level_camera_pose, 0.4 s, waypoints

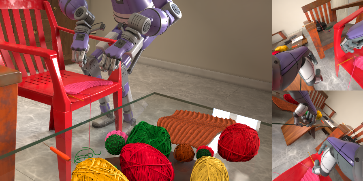R -202 292 1172, 0 100 1, -2 1 -100, 12, tips 18 28 106, 17 66 108, 6 43 75, -10 40 66. L -85 282 1075, -17 98 12, 56 0 83, 9, tips 17 -30 106, 18 -64 108, 6 -43 74, -10 -40 66. Camera 836, 2 31 95, 100 -8 0
R449573543500600501498501400012t500500500i500500500m500500500r500500500 L479570519483598512556500583009t500500500i500500500m500500500r500500500

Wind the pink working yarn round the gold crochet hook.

R450594543500600500498500400012i500499500 L479591518483598512556500583009t501500500
